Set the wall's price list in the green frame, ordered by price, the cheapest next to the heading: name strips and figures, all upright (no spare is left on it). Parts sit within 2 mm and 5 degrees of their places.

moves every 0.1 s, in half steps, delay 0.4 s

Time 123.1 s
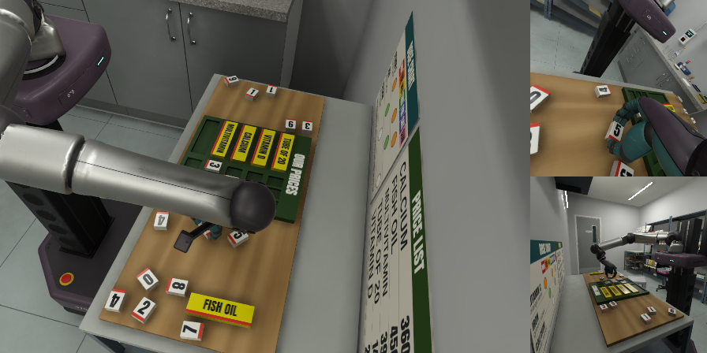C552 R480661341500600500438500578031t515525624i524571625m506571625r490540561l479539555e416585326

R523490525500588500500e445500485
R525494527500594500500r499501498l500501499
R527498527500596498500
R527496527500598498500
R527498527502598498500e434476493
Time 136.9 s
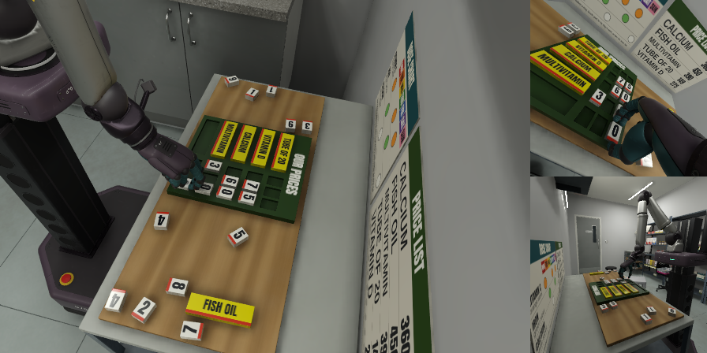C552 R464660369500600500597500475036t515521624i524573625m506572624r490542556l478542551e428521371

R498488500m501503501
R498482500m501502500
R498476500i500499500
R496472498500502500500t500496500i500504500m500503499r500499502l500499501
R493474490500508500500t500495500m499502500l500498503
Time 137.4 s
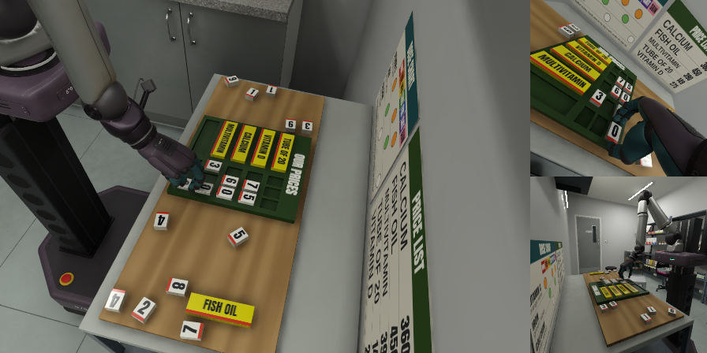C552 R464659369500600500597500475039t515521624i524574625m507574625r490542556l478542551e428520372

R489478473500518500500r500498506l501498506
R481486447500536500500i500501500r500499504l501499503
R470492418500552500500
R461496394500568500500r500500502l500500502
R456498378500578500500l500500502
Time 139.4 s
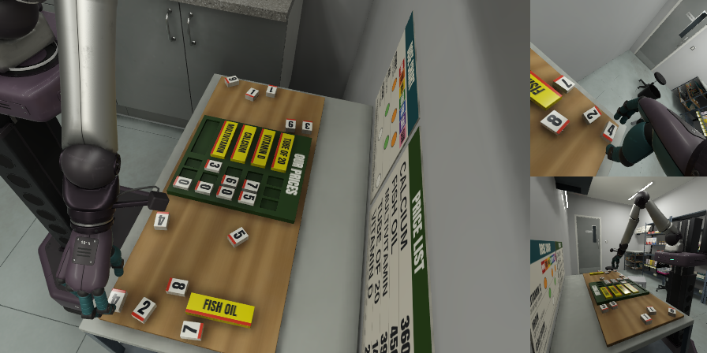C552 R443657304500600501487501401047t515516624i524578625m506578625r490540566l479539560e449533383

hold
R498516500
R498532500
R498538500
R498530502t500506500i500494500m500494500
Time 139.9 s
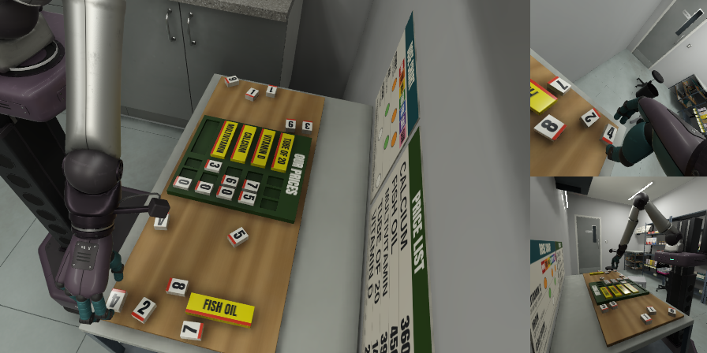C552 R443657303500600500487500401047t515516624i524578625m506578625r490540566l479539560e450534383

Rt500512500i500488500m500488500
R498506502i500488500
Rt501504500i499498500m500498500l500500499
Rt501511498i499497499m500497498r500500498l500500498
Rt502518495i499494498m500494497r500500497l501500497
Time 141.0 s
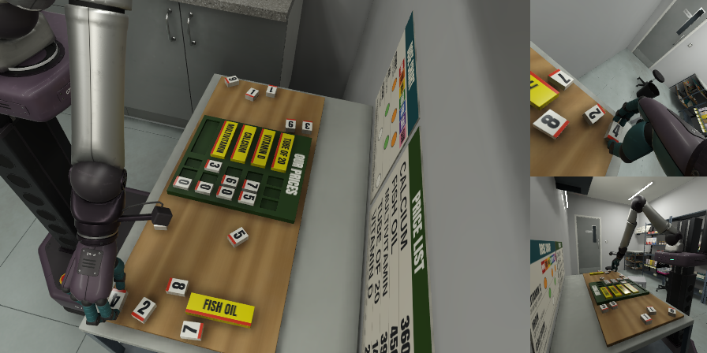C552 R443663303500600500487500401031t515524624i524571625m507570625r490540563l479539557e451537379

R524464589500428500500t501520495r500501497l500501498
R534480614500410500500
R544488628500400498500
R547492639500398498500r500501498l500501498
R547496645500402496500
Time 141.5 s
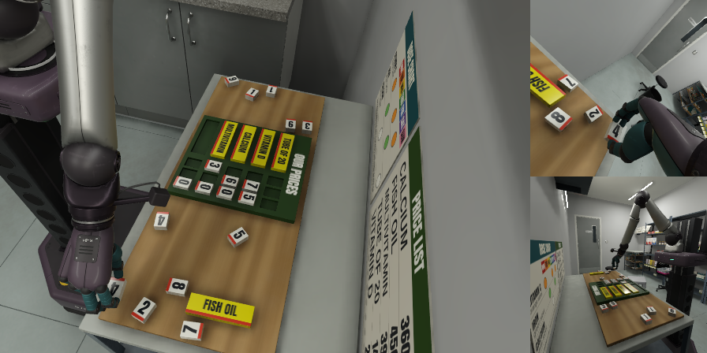C552 R444654309499600500502500400031t515524624i524570626m506570625r490540559l479540554e438524379

R547498647502410498500
R545498646502418498500m500491497r500502499
R545500646502426498500
R543500644502432498500
R543502644502442498500
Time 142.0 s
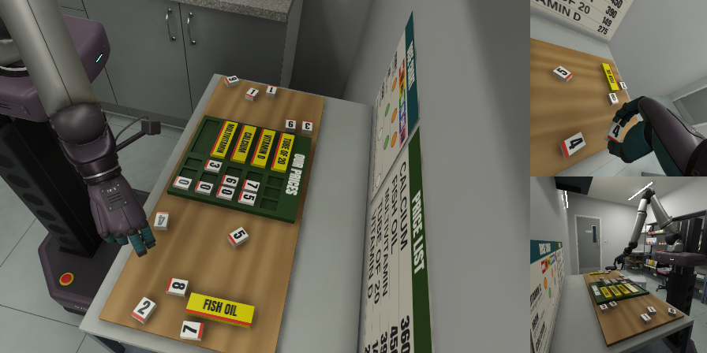C552 R452652335499600499564500423031t515524624i524570626m506570625r490542556l478541551e419515372

R541502642502450500500
R537506630502462500500
R532508612502474500500
R524514583502486500500
R515516557
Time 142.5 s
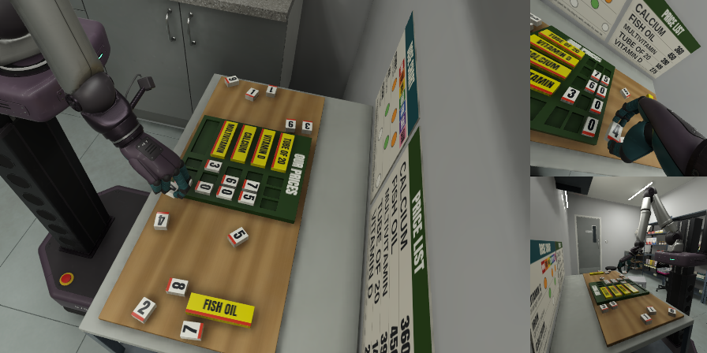C552 R460652362500600499591500459031t514524624i524570626m506570625r490543556l478541551e419514374

R506516530
R501512514500498498500
R500508504
hold
hold
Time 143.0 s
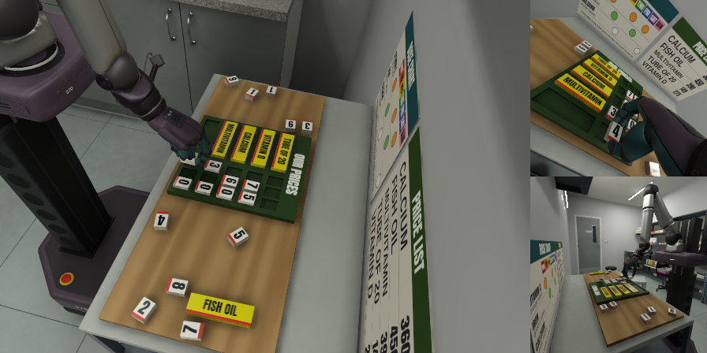C552 R467654384499600500597500477031t514524624i524570626m506570625r490543556l478541551e429516383

hold
hold
R498504498
R500508496500502500500
R500514496
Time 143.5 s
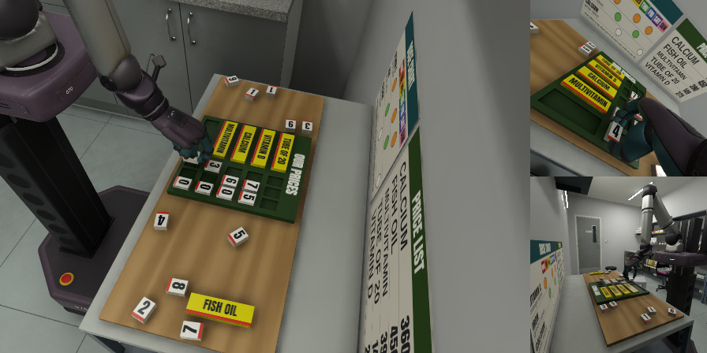C552 R467656385500600500598500478031t514524624i524570626m506570625r490543556l478541551e431517383

R500514498
R498514500
R498512500
R498510500
hold
R498504500
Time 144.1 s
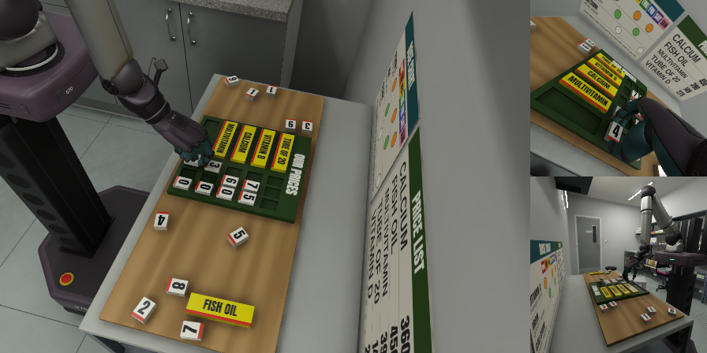C552 R468659385500600500597500477031t514524624i524570626m506570625r490543556l478541551e434520381

hold
hold
Rt502515496i499493498m500493498
Rt500505499i500498499m500498499
Rt500499500i500501500m500501500
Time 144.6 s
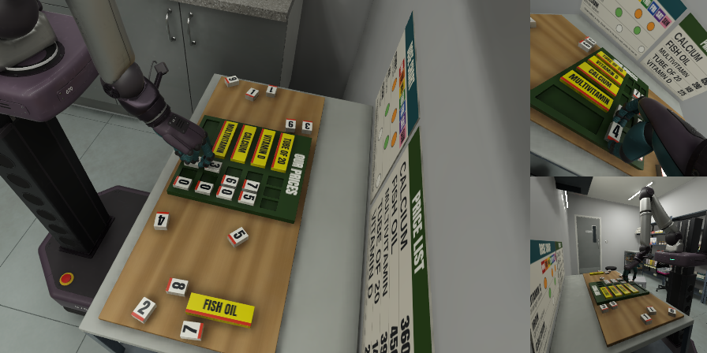C552 R468660385500600500597500477031t514524624i524569626m506569625r490543556l478541551e435521381

Rt500497500i500503500m500503500
R498500500t500496500i500504500m500505500
hold
Rt500499500i500503500
Ri500503500m500505501
Ri500503501
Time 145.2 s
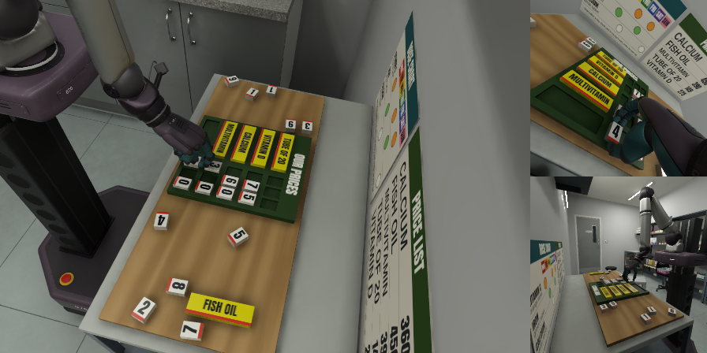C552 R468660385500600500597500477035t514521624i524571625m506570625r490543556l478541551e435521381

Ri500504501m500505502
R498500500m500505502
R500498500m500506501
R500494500m500506501
R500488498
R500482498
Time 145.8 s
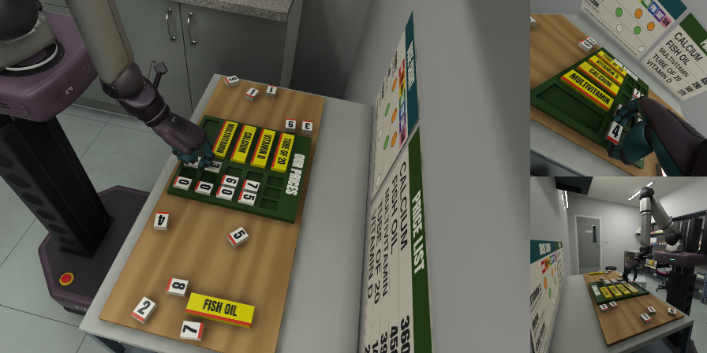C552 R467660385500600500597500477039t514519624i524573626m506572625r490543556l478541551e435521381

R500476498
R500472502t500496500i500505500m500507501r500499502l500499501
R501474514500496500500i500502499r500496503l501498505
R506478534500492500500t501497500m500503500r500499505
R515484569500482500500m500498499r500499504
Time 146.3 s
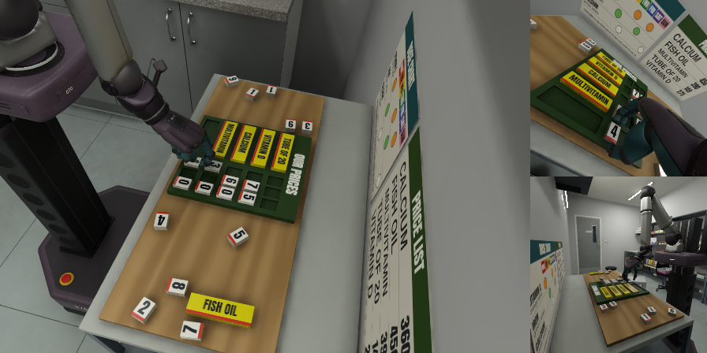C552 R467658385500600500597500477042t514519624i524576626m506577626r490543556l478541551e433519382

R523490603500474500500m500496499r499501505
R529496634500466500500r500499505l500500502
R532498652500462500500
R534498660500460500500r500500502l500500502
R536498664502458500500r500500501l500500502
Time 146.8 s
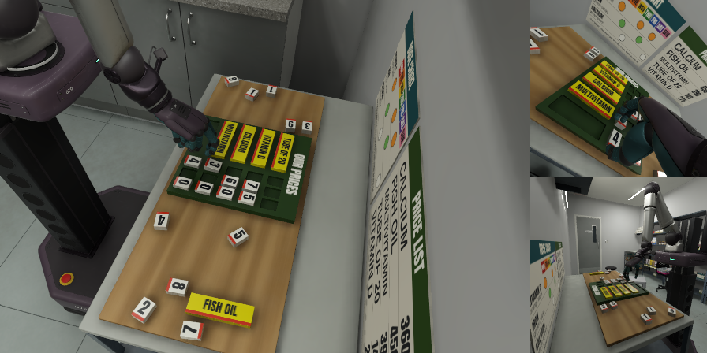C552 R469654391500600500598500483049t515516624i524578625m506580626r490541561l479539556e430515386

R534498666502458500500
R536498664502458500500
R536500664500460500500
R536500662500460500500l501500501
R531504648500464500500
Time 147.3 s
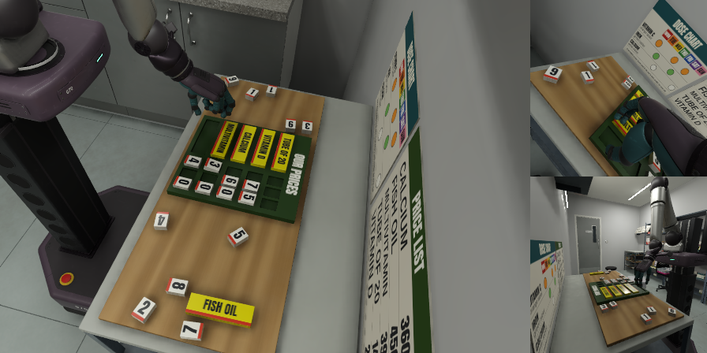C552 R477653426500600500599500513048t515516624i524578625m506578625r490540566l478539559e436516405

R526508627502468500500
R517514593502476498500
R513518563502484498500
R506516532
R501508514502496500500
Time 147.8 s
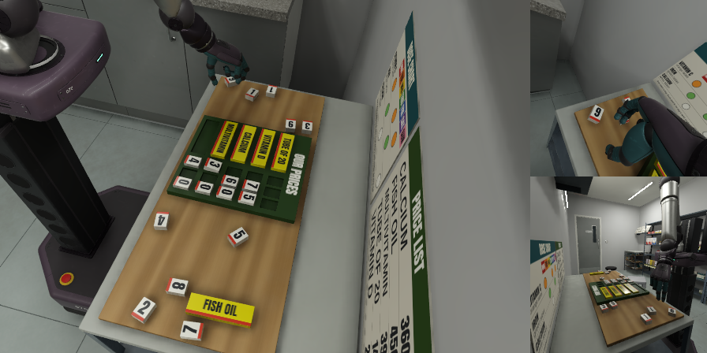C552 R483654457499600499592501539048t515516624i524578625m506578625r490540566l479539560e439519422

hold
hold
hold
hold
hold
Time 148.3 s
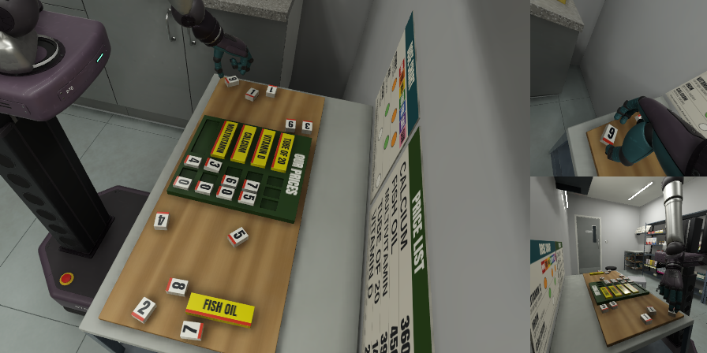C552 R485657466500600500589500545048t515516624i524578625m506578625r490540566l479539560e442523426

R498498498
R498498496
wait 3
R498514498
R498530498
R498536498
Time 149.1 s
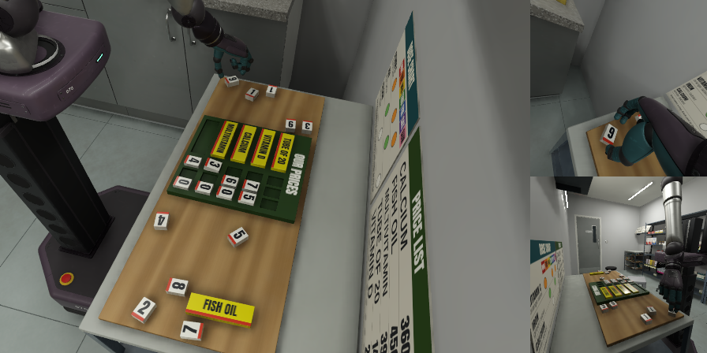C552 R485657465500600500589500545048t515516624i524578625m506578625r490540566l479539560e442523425

R498530498t500506500i500494500m500494500
Rt500512500i500488500m500488500
Rm500488500
Rt500503499i500499500m500499499
Rt501509498i499498499m500498498r500500498l500500498
Rt502517495i499495498m500494497r500500497
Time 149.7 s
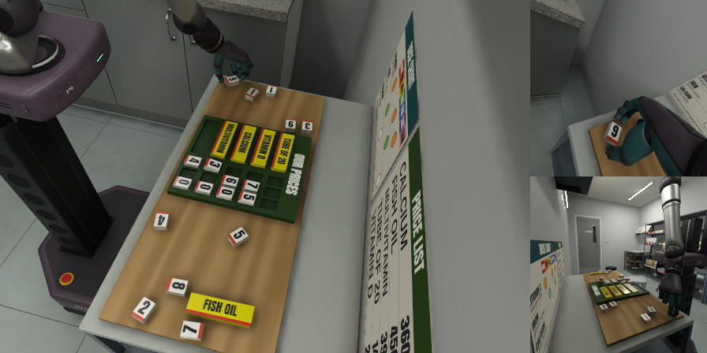C552 R485662465499600500589500546046t515516624i524577625m506577625r490540566l479539560e446527425

Rt502519495i499492498m500491497l501500497
R498488500t501518495i499490498m500490497r500500497l501500497
R498474496t501517496r500500497
R497452486500502498500l500500498
R494438466500506498500r500500497l500500498
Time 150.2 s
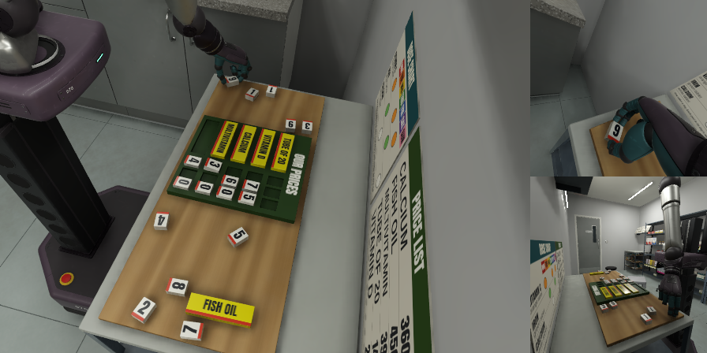C552 R485663465500600500589500545031t516525624i524571625m506571625r490540564l479539558e447528425

R489444431500514500500
R489460397500522500500t501518495r500501497l500501498
R485480369500528500500
R483492351500532500500
R482496343498534500500r499501498l500501498
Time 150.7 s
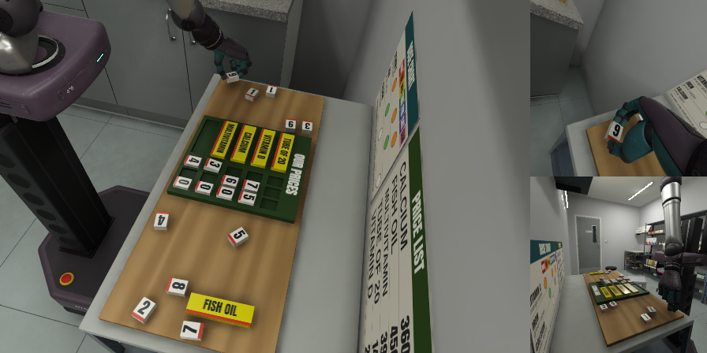C552 R485657464500600500589500545031t515524624i524570625m507570625r491540560l479539555e442523424

R482498339498536500500
R482498339500536500500e482492411
R482500339500536500500r500502499l500501499e479494407
R482500339500536500500
R482500339500534500500
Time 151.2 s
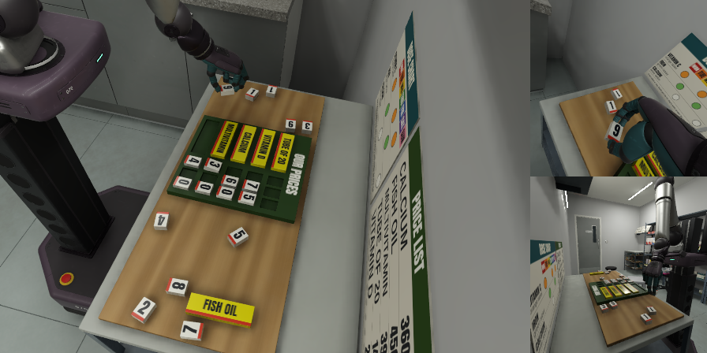C552 R483652435500600500597500525031t515524624i524570625m507570625r490541557l479541552e436516407

R480500341500534500500
R480500343500534500500
R483504355498532500500
R484508375498528500500
R489512407500522502500
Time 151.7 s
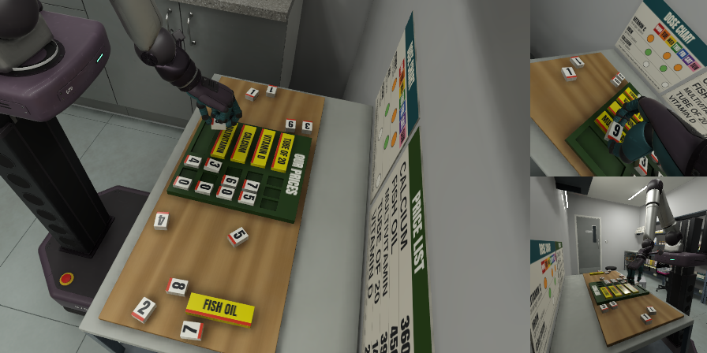C552 R480652403500600500600500500031t515524624i524570625m507570625r490543556l478542551e431516388

R491516437500514500500
R494514466500508500500
R497512484
R498506496
hold
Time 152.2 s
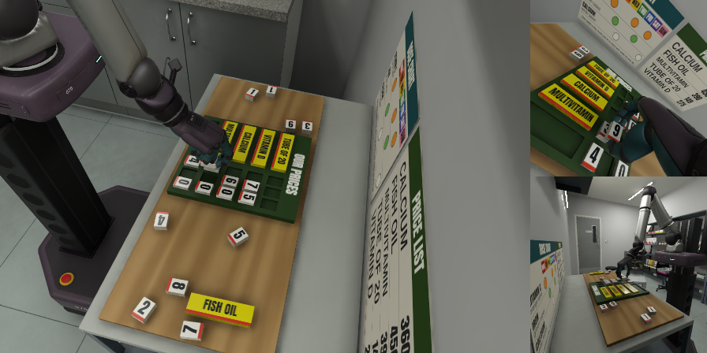C552 R478653378500600500598500481031t515524624i524570625m507570625r490543556l478542551e427517378

hold
hold
hold
hold
hold
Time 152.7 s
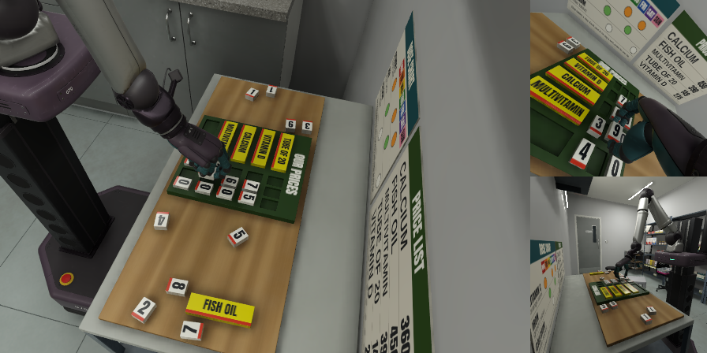C552 R478656374500600500597500478031t515524624i524570625m507570625r490543556l478542551e428519375

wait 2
R500506502
R500510502
R500516502
R500516500
R498514500
R498512500
R498508500
R498506500
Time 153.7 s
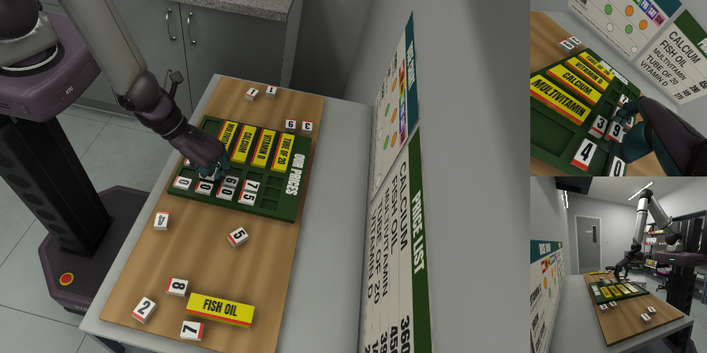C552 R478658374500600500598500478031t515524624i524570625m507570625r490543556l478542551e431521374

R498504500
hold
hold
hold
Rt500514497i500493499m499494499
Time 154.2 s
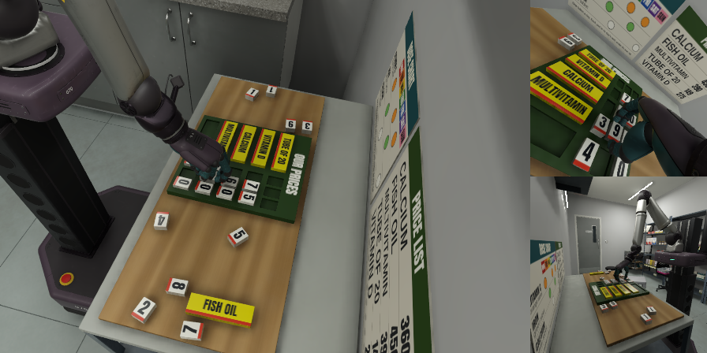C552 R478660374500600500597500478031t515524624i524570625m507570625r490543556l478542551e432522373

Rt500505499i500498499m500498499
Rt500499500i500501500m500501500
R496500500t500497500i500503500m500503500
Rm500503500
Ri500502500
hold
Rm500502501
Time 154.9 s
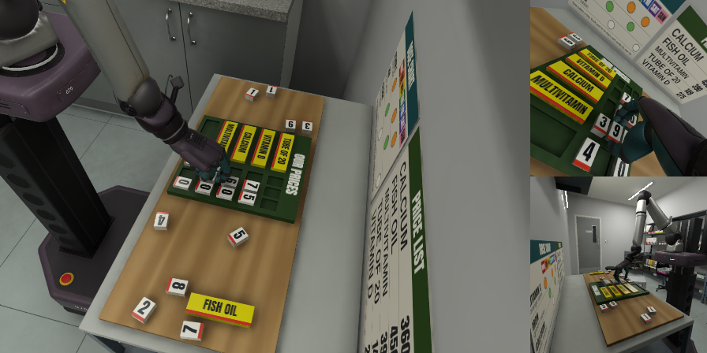C552 R478660374500600500597500478033t515522624i524571625m506570625r490543556l478542551e432522373

R498498500m500503501
R498496500
R498492500
R498488500
R496482502m501502500
R496476502t500499500m501500500r500498502l500499502
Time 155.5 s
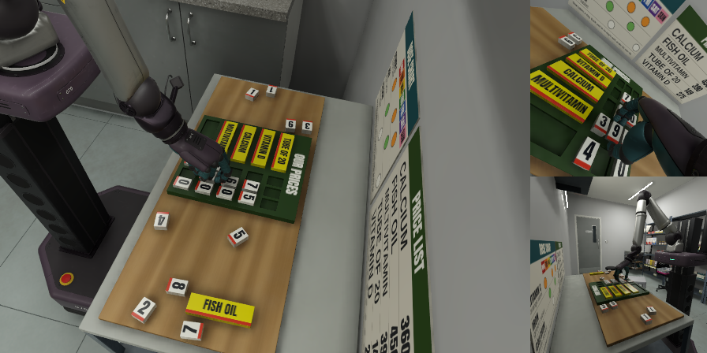C552 R478660374500600500597500478037t515521624i524573625m506572624r490543556l478542551e432522373

R498472502m500499500r500499504l500499503
R502470506r500497505l501498506
R503472516r500499506l500499503
R506480530
R510488541r500500504l500500502
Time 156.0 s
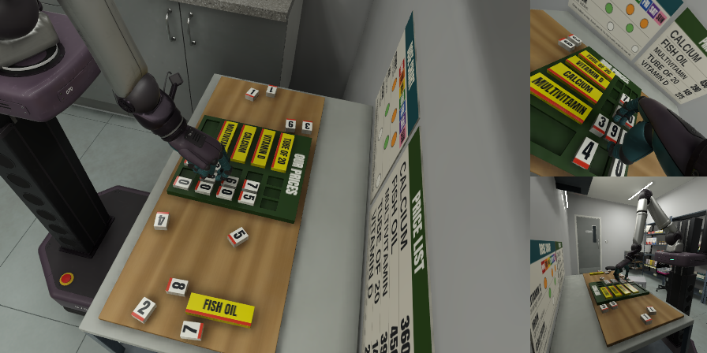C552 R477657374500600500597500478038t515521624i524573625m507575625r490542557l478541551e429519375

R508498540
R506502532r500500502
R501504518r500500502l500500502
hold
hold
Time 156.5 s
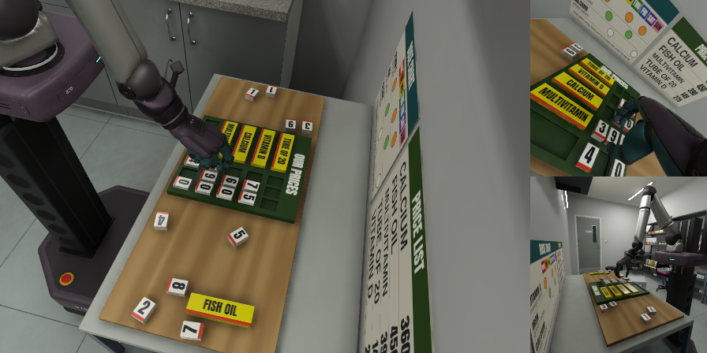C552 R479653379500600500598500478038t515520624i524573625m507574625r490540564l478540556e429516381

Rl501499501
hold
hold
R500512500
R500524500
R500530500
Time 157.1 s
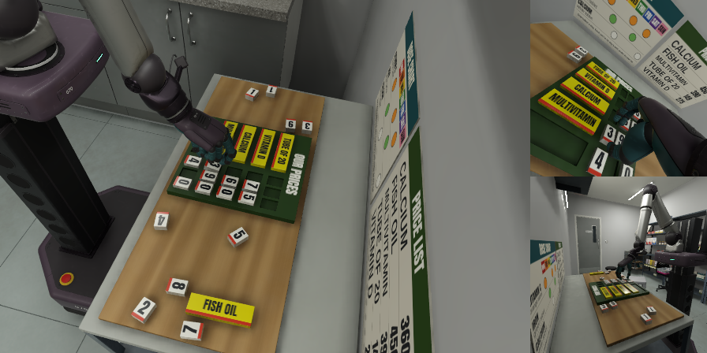C552 R479653382500600500597500478038t515520624i524573625m507574625r490540566l479539559e430517383

R498526500
R498518500
R498512500t500503500i500497500m500497500
R502506498t500505500i500498500m500498500r500500499
R504502498t500503500i500498500m500498500
Rt500506499i500497500m500497499
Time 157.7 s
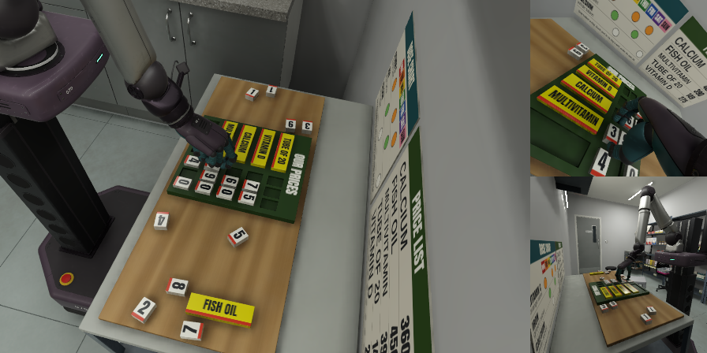C552 R480658382500600500597500478038t515520624i524573625m507574625r490540566l479539559e435521381

Rt501509498i499495499m500495498r500500498l500500499
Rt501507499i499497500m500497499r500500499
R496498500t501500500i500502500m500502501
R496500500t500496501i501505501m500505502r500500501l500500501
R494498500t500495500i501505500m500505501
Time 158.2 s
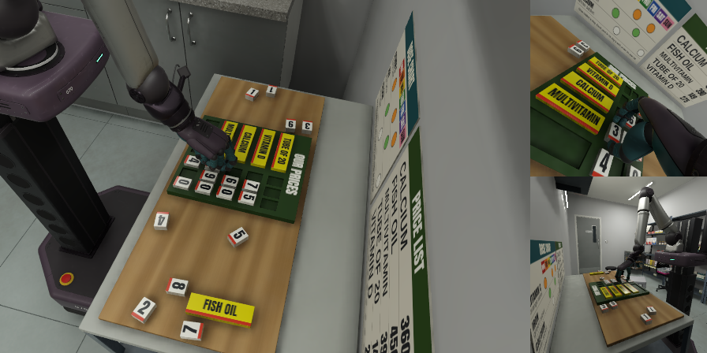C552 R480659382500600500597500478033t515523624i524571625m507571625r490540566l479539559e436521380

R496492502t500495500i500503500
R496482502t500498500
R496470502
R496464500
R498470500
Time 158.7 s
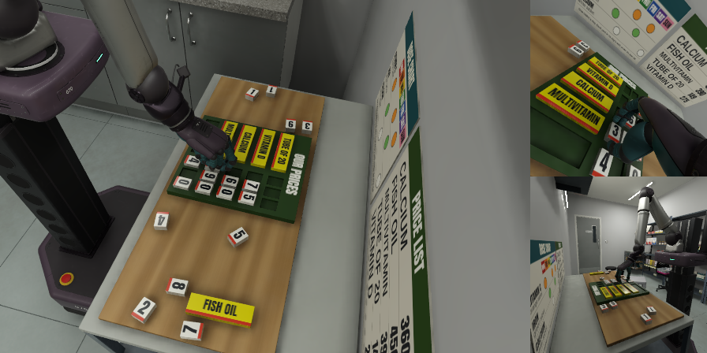C552 R480659382500600500597500478036t515522624i524572625m507573626r490540565l479539559e436521380

hold
R498494500
hold
hold
hold
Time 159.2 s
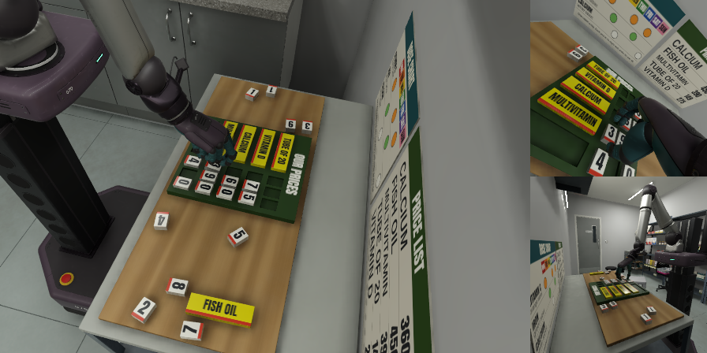C552 R480654382500600500597500478039t515520624i524573625m507574625r490540566l479539559e430517383

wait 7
R504500496
R512502495
R518504493
R520504493
R514508497
R506514498
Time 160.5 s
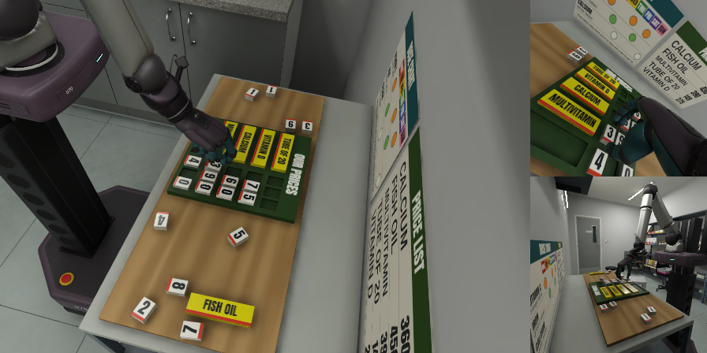C552 R480653382500600500597500478039t515520624i524573625m507574625r490540566l479539559e431517383

R502516500
R500514498
R500510498
R502508498
R502508498
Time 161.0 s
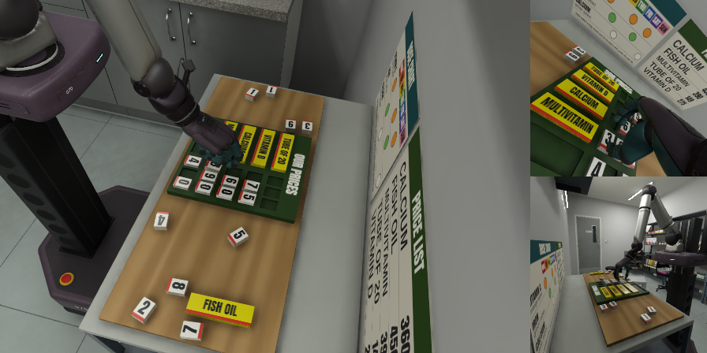C552 R483655381500600500597500478039t515520624i524573625m507574625r490540566l479539559e433518382

R502508498
R502506500
R500500500
R496484502
R490472501
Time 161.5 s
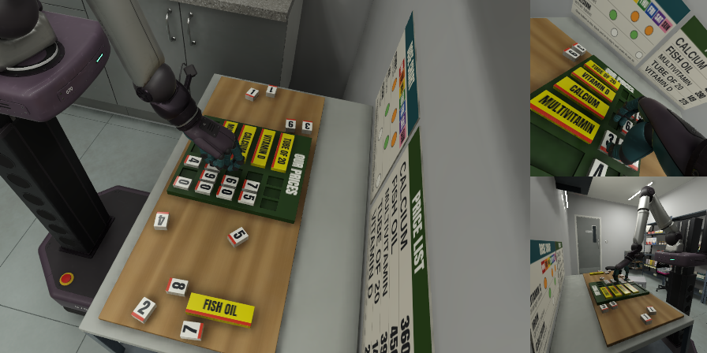C552 R484658381500600500597500478039t515520624i524573625m507574625r490540566l479539559e435521381

R484470503
R478478505
R476488505
R476492505
R482496503
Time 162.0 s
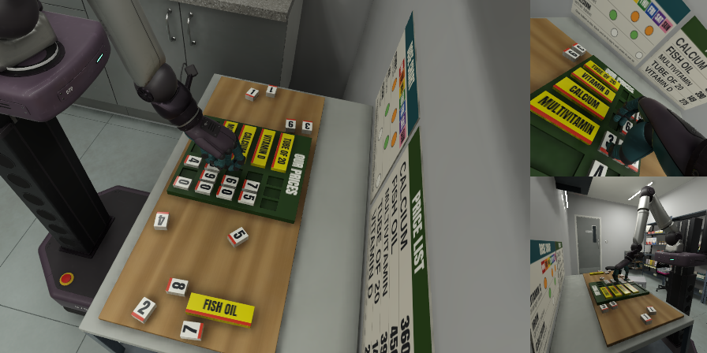C552 R484656381500600500597500478039t515519624i524573625m507574625r490540566l479539559e433519382

hold
hold
R496498500
hold
hold
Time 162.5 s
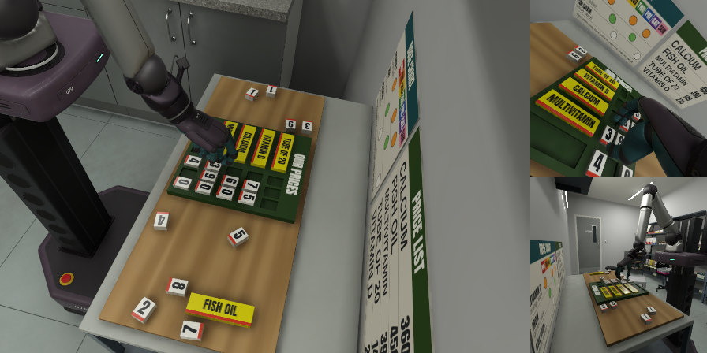C552 R480654382500600500597500478039t515519624i524573625m507574625r490540566l479539559e430517383

R510498506500508500500t500496500i500504500m500504500
R523498515500518500500
R547498530500534500500
R564500543498546500500
R570498548498550500500e549512645
R564498545498546500500
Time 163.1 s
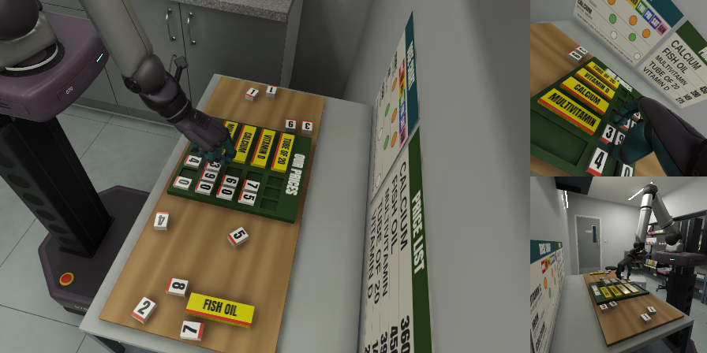C552 R480653382500600500597500476042t515518624i524575625m507576625r490540566l479539559e432517385

R554498539500542500500
R548498534500538500500
R548498534500536500500
R550496533498534498500e508536623
R548496532500532498500e510528573
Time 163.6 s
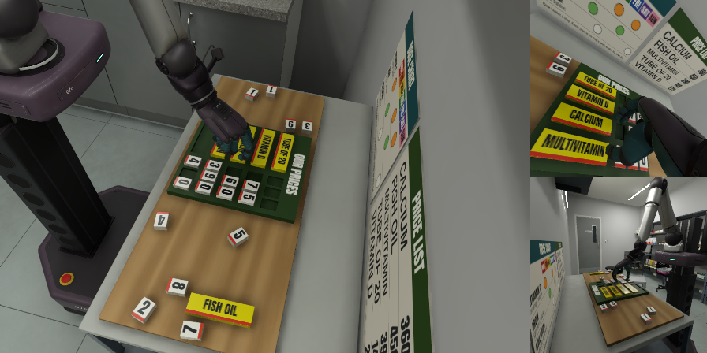C552 R491654389500600500587500451047t515516624i524577625m507578625r490540566l479539559e439518406

R545498530500532498500e513516515
R541500526500532500500
R539500526500532500500
R548498532500538500500
R572498548500554500500
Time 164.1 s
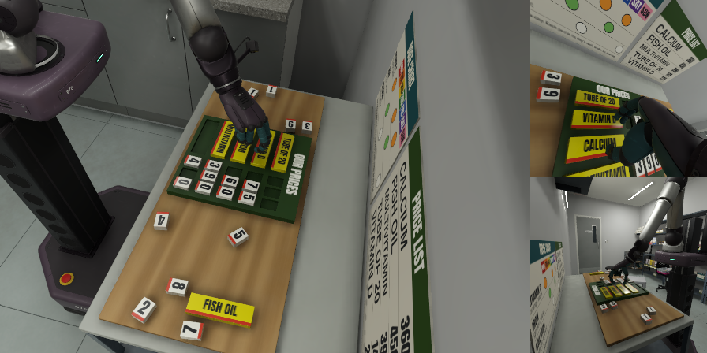C552 R503653397500600499570500429047t515516624i524577625m507578625r490540566l479539559e442524431

R595500563500570500500
R610502576502580500500
R610504578502582500500
R599508571502574500500
R581512558502562500500e566626507
